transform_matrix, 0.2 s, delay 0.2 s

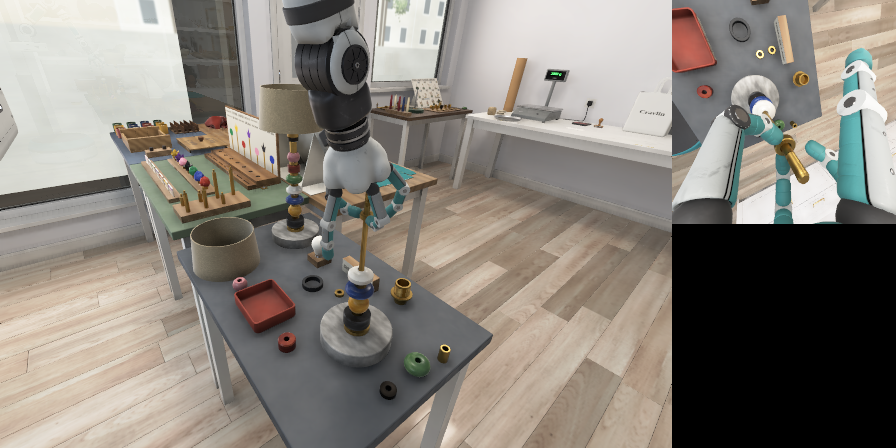R 570 62 282, 35 4 -94, 40 -91 11, 30, tips 0 -16 130, 100 -32 140, 21 29 140, -11 14 131, -88 -29 145. Base. Camera 241 -292 528, 53 71 -48, 81 -58 4
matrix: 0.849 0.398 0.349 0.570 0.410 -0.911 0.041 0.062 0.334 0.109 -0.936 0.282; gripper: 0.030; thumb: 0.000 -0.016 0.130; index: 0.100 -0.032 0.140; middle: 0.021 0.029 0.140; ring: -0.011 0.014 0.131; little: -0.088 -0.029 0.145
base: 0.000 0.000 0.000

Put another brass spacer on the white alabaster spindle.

matrix: 0.768 0.371 0.522 0.571 0.401 -0.914 0.060 0.062 0.499 0.163 -0.851 0.272; gripper: 0.014; thumb: 0.000 -0.012 0.128; middle: 0.021 0.029 0.141; ring: -0.009 0.009 0.129; little: -0.089 -0.028 0.145
